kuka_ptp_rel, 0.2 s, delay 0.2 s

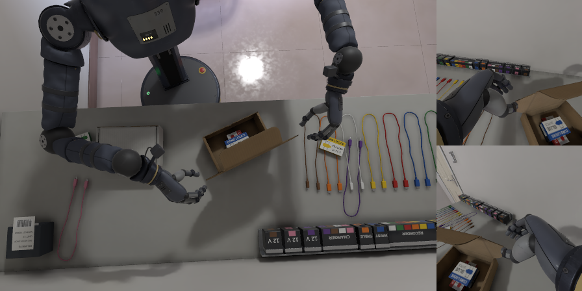R joints 55 39 -45 107 55 -59 66, 600 -69 1034, 8 67 -74, 99 0 11, 31, tips 15 24 124, 21 70 126, 4 70 126, -12 71 122, -27 73 109. L joints 54 72 -46 97 100 -45 29, 592 313 1034, 11 -66 -74, -99 -5 -10, 32, tips 15 -23 124, 21 -70 125, 4 -70 125, -13 -71 122, -27 -73 109. Torso joints 664. Base. Camera 614 -19 1778, -12 7 -99, 41 91 1

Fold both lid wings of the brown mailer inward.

R: PTP_REL {A1 -1.48, A2 -2.62, A3 -1.78, A4 -1.34, A5 -3.09, A6 1.48, A7 0.13}
R: GRIP(22.3)
R: SET_thumb({thumb_x 0.2, thumb_y 4.0, thumb_z 0.3})
R: SET_index({index_x 0.0, index_y -5.2, index_z 0.5})
R: SET_middle({middle_x 0.0, middle_y -6.1, middle_z 0.5})
R: SET_ring({ring_x 0.0, ring_y -4.9, ring_z 0.0})
R: SET_little({little_x -0.1, little_y -3.9, little_z 0.0})
L: PTP_REL {A1 -1.66, A2 -1.65, A3 -1.55, A4 1.38, A5 -3.81, A6 3.12, A7 2.65}
L: GRIP(22.8)
L: SET_thumb({thumb_x -0.1, thumb_y -5.5, thumb_z 0.0})
L: SET_index({index_x 0.0, index_y 5.0, index_z 0.0})
L: SET_middle({middle_x 0.0, middle_y 5.6, middle_z 0.0})
L: SET_ring({ring_x 0.0, ring_y 5.4, ring_z -0.1})
L: SET_little({little_x 0.0, little_y 4.8, little_z 0.0})
